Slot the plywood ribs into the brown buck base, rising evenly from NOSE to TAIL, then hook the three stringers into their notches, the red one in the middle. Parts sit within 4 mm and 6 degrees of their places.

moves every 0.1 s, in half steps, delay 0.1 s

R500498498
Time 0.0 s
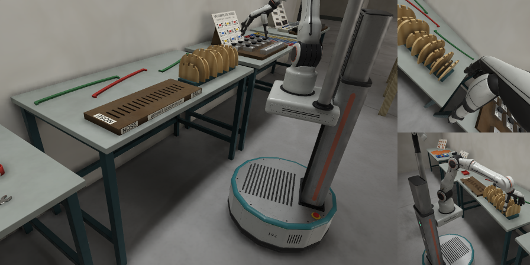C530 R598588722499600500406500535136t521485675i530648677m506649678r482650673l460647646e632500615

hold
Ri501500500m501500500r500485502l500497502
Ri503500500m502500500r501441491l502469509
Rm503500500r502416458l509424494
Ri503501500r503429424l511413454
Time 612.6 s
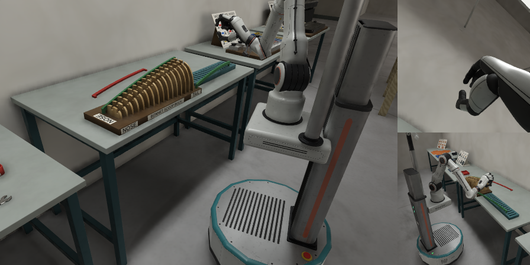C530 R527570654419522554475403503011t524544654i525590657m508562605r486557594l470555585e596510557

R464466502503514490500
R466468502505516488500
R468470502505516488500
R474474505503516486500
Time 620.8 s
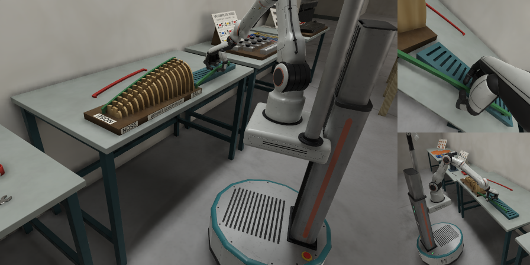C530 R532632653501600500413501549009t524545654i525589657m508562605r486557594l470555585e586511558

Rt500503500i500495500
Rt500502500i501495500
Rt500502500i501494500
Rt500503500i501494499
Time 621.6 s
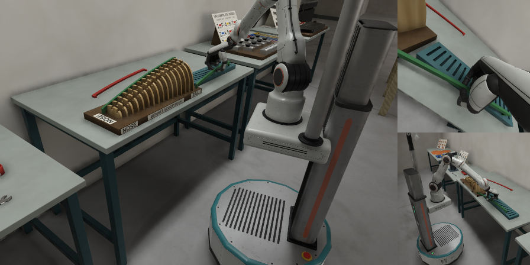C530 R532632653501600500413501549000t524551655i526579658m509561605r486557594l470555585e586511558

Rt501505497i501495496m500500495r500500496l501501496
Rr500500496
Rt500506498i500495498m500500495r500500496l501501496
Ri501495498m500500496r500500496
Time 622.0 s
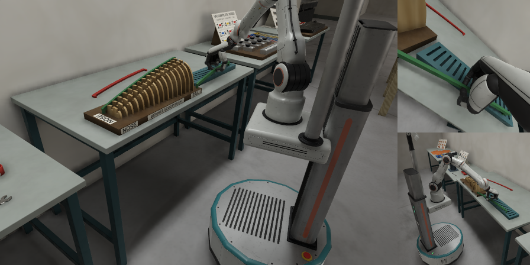C530 R532632653501600500413501549000t525551654i526578656m509562600r486557590l470556581e586511558

Rm500500496r500500496l501501497
Rm500500496r500501496l500501497
Rt501505498m500500496r499501496l500501497
Rm500500496r499501496l500501497
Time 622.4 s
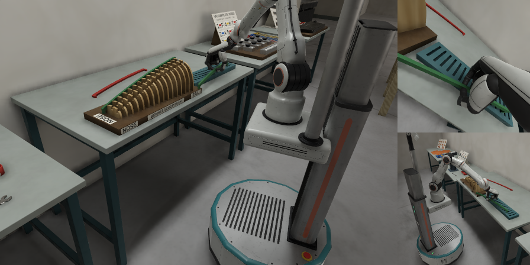C530 R532632653501600500413501549000t524552654i527578656m509562595r486558585l470558576e586511558

Rm500501496r499501496l500501497
hold
Rm500502498r500502498l500501498
hold
hold
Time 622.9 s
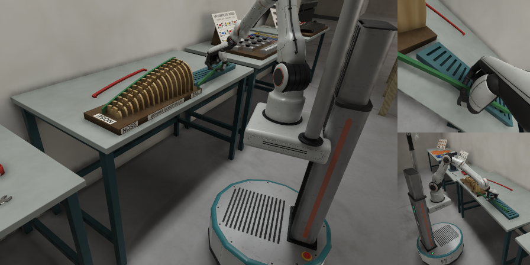C530 R532632653501600500413501549000t524552654i527578656m509563590r486559580l469559573e586511558

R500496498m500500499r499502499
R500494498
R500490498
R500488498
R500484498
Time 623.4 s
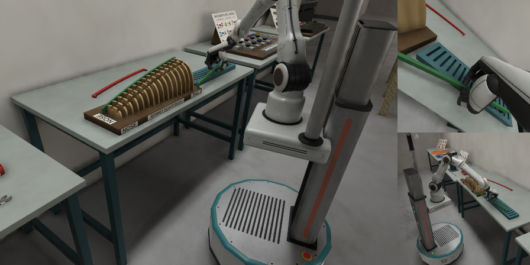C530 R532631653501600500413501549000t524552654i527578656m509564589r485561579l469560572e586511557

R502482498
R502478498
R502478498
R500478498
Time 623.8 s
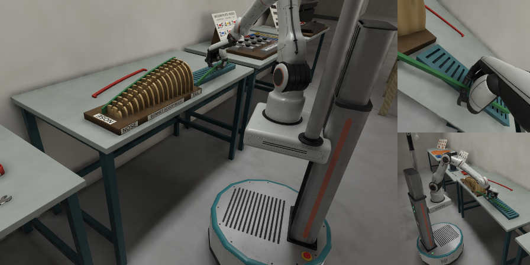C530 R532628653501600500413501549000t524552654i527578656m509564589r485561579l469560572e586510556

R500482498
hold
R500494500
hold
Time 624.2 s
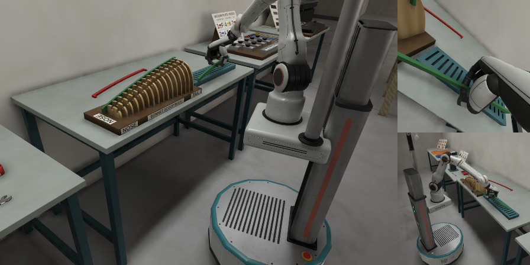C530 R532625653501600500413501549000t524552654i527578656m509564589r485561579l469560572e587509554

hold
hold
R500488498
R500476498
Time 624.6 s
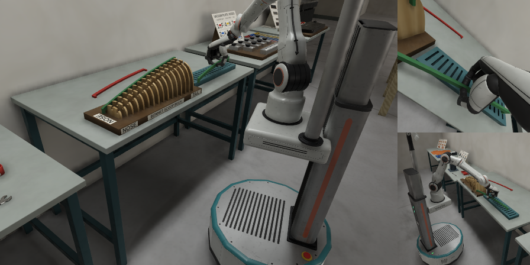C530 R532624653501600500413501549000t524552654i527578656m509564589r485561579l469560572e587509554

R498462498
R498454500
R498442500502502500500
R498432500
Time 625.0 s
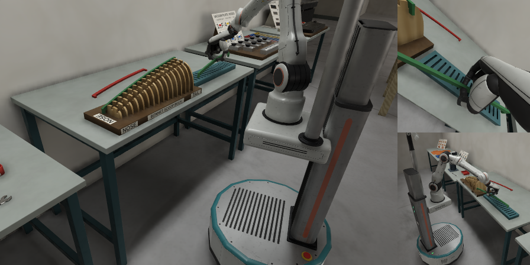C530 R531616653501600500413501549000t524552654i527578656m509564589r485561579l469560572e587508552

R496420500
R494414500
R488412495502502498500
R481416485
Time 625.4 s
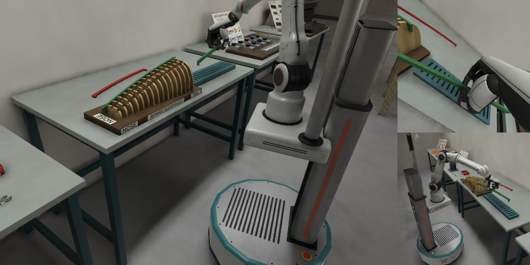C530 R530598654501600501413500550000t524552654i527578656m509564589r485561579l469560572e588505546

R470432468502502500500
R459448454502502500500
R447468439
R438482427502500500500
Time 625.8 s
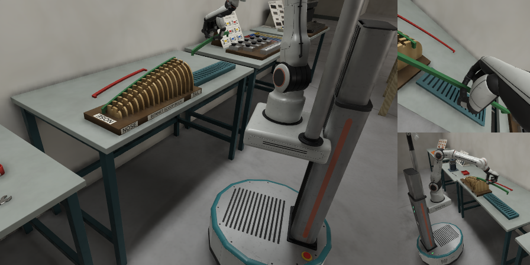C530 R523585646502600503414500552000t524552654i527578656m509564589r485561579l469560572e589502538

R433490420502502500500
R431492416502502500500
R427492414502500500500
R427492414502500500500
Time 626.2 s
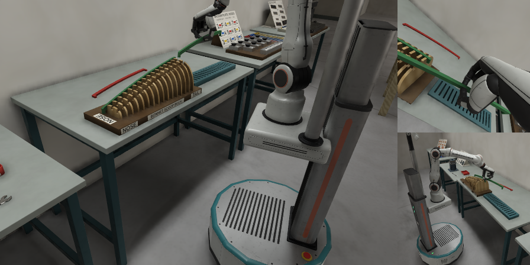C530 R508583628503600505415500553000t524552654i527578656m509564589r485561579l469560572e590500527

R429492416502502500500
R429494414502502500500
R431496414504502502500
R431500410504502502500
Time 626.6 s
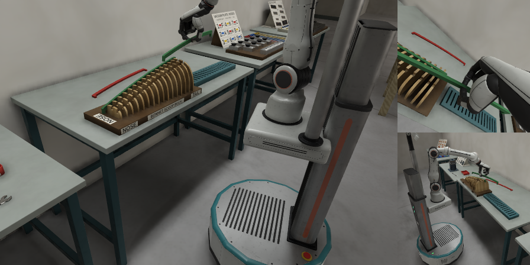C530 R492582609504600507416499554000t524552654i527578656m509564589r485561579l469560572e592499520

R435504411504502500500
R437510409504504500500
R439514407506506500500
R443516407506504500500
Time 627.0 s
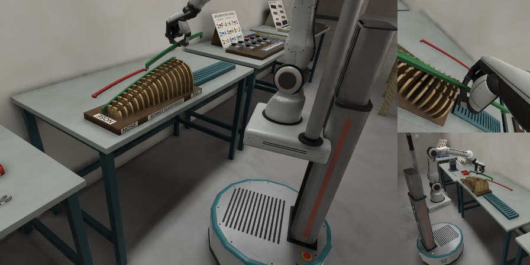C530 R476584587506599513418497557000t524552654i527578656m509564589r485561579l469560572e592498516

R445520407506504500500
R445522407506506500500
R447520411506506500500
R453518418506504500500
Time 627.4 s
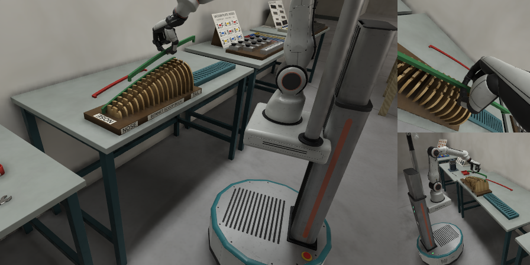C530 R464589567507598519421494561000t524552654i527578656m509564589r485561579l469560572e586499516

R460522430504504498500
R467526442504504498500
R480534459
R491536474502500500500
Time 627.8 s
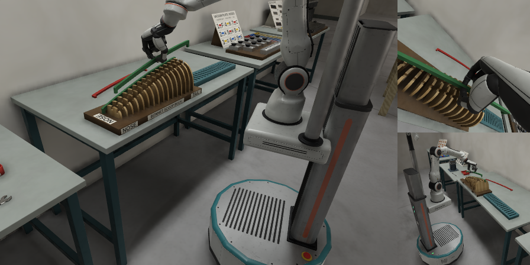C530 R457594555509597522422493563000t524552654i527578656m509564589r485561579l469560572e579500515

R499534488
R502526494
R502522498
R502518500
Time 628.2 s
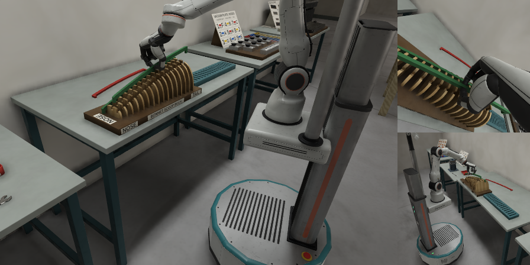C530 R456601552510597523422493563000t524552654i527578656m509564589r485561579l469560572e575501515

R502514500
R502512500500502502500
R502508500
R504502500500500500500
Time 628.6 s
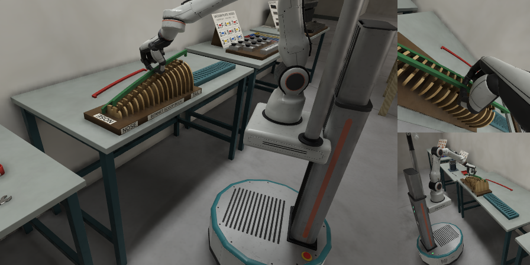C530 R456605552509597523423492563000t524552654i527578656m509564589r485561579l469560572e574501515

R504498502
hold
hold
R502498500
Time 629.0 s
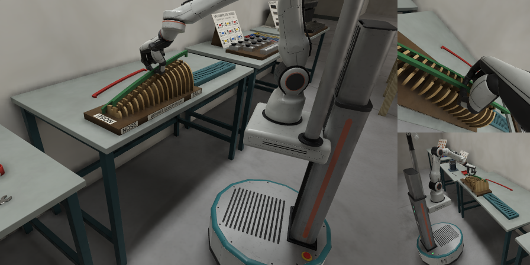C530 R456605552509597523423492563000t524552654i527578656m509564589r485561579l469560572e574502515

hold
hold
hold
hold
